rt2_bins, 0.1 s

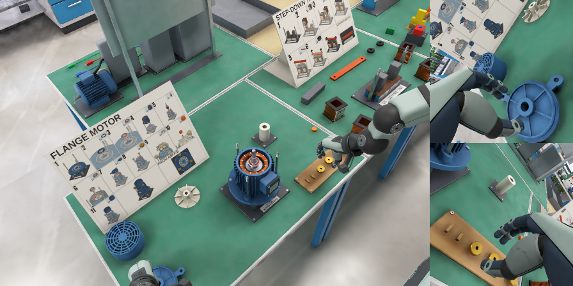R 453 -285 82, 0 -1 -100, 99 -13 0, 36, tips 12 15 104, 20 64 105, 5 64 105, -8 34 55. L 523 320 70, 1 0 -100, -99 16 -1, 46, tips 12 -10 105, 20 -68 105, 5 -68 105, -9 -34 55. Base. Camera 179 297 902, 53 -35 -77, -64 -76 -10

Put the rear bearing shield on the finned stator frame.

0 128 128 128 128 128 128 140 128 128 128 128 128 128 128 128 128 128 128 128 129 126 118 127 129 125 110 128 128 128 128 128 128 128 128 128 128 128 128 128 128 128
